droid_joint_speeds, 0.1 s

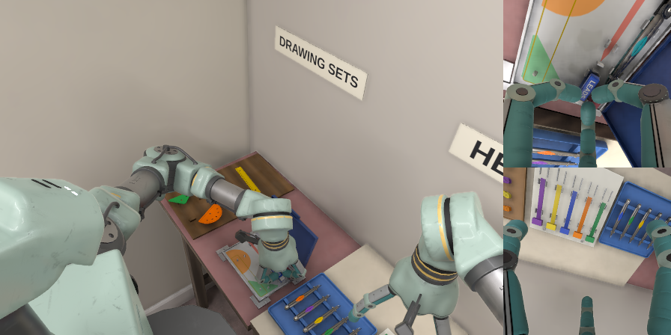R joints 98 12 -90 91 -119 112 133, 482 9 895, 0 0 -100, 0 100 0, 142, tips 0 -82 147, 71 41 147, -71 41 147. L joints 45 56 -62 124 -159 111 95, 404 283 691, 14 2 -99, 34 94 7, 12, tips 0 15 131, 14 -8 132, -11 -5 131. Torso joints 244. Base. Camera 139 -168 1505, 29 68 -67, 91 -41 -2

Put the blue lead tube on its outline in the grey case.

[0.00, 0.00, 0.00, 0.00, 0.00, 0.00, 0.00, 0.00, 0.000, 0.000, 0.000, 0.000, 0.000, 0.000, 0.000, 0.000, 0.000, -0.02, 0.00, 0.00, -0.01, -0.01, -0.02, 0.00, 1.00, 0.000, 0.000, 0.000, 0.000, 0.000, 0.000, 0.000, 0.000, 0.000, 0.000, 0.000, 0.000, 0.00]
